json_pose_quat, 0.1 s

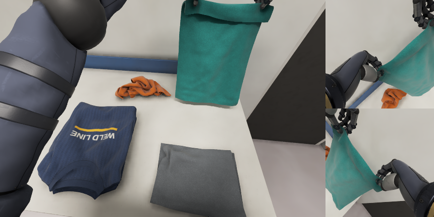R 730 -254 1236, 14 2 -99, 92 37 14, 1, tips 15 42 123, 22 59 125, 4 58 125, -13 54 122, -28 55 109. L 732 -42 1237, 15 -1 -99, -96 23 -15, 1, tips 17 -43 123, 21 -60 126, 4 -59 125, -12 -54 122, -28 -56 109. Base. Head 6 49. Camera 135 7 1377, 65 7 -75, 10 -100 0
{"right": {"position": [0.730, -0.254, 1.236], "rotation": [0.054, 0.557, 0.827, 0.046], "gripper": 0.001, "thumb": [0.015, 0.042, 0.123], "index": [0.022, 0.059, 0.125], "middle": [0.004, 0.058, 0.125], "ring": [-0.013, 0.054, 0.122], "little": [-0.028, 0.055, 0.109]}, "left": {"position": [0.732, -0.042, 1.237], "rotation": [0.057, -0.619, 0.782, -0.049], "gripper": 0.001, "thumb": [0.017, -0.043, 0.123], "index": [0.021, -0.060, 0.126], "middle": [0.004, -0.059, 0.125], "ring": [-0.012, -0.054, 0.122], "little": [-0.028, -0.056, 0.109]}, "base": [0.000, 0.000, 0.000], "head": [0.099, 0.849]}

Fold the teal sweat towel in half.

{"right": {"position": [0.723, -0.254, 1.241], "rotation": [0.057, 0.557, 0.827, 0.048], "gripper": 0.000, "thumb": [0.018, 0.059, 0.115], "index": [0.021, 0.047, 0.121], "middle": [0.004, 0.052, 0.123], "ring": [-0.012, 0.054, 0.121]}, "left": {"position": [0.726, -0.043, 1.242], "rotation": [0.059, -0.618, 0.782, -0.050], "gripper": 0.000, "thumb": [0.017, -0.059, 0.115], "index": [0.020, -0.046, 0.121], "middle": [0.004, -0.054, 0.123]}, "head": [0.097, 0.850]}
